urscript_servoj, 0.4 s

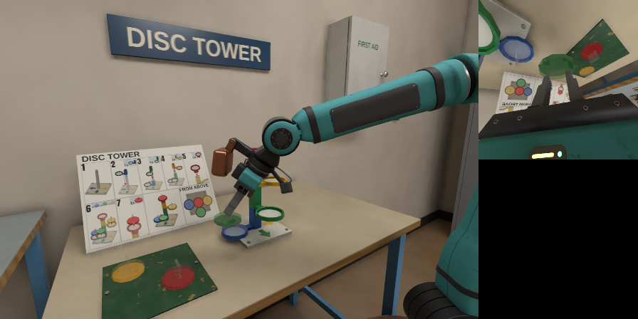R joints -64 -17 124 -5 40 8, 304 475 140, 29 47 -83, -86 52 0, 29. Camera -235 631 369, 93 -31 -18, -32 -95 -2
servoj([-1.1199, -0.2931, 2.1568, -0.0851, 0.6937, 0.1405])
rq_move(188)

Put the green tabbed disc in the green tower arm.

servoj([-1.1515, -0.4363, 2.2448, -0.4419, 0.8617, 0.7899])
rq_move(217)
